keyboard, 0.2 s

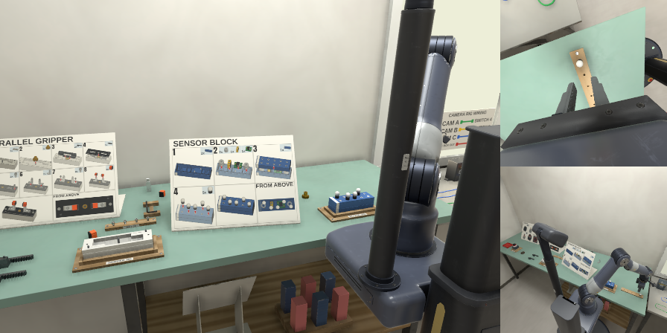R 622 490 1235, 0 100 -1, 29 -1 -96, 30. Base. Camera 586, 0 35 94, 100 1 0

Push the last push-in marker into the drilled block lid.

> d18 f21 w6
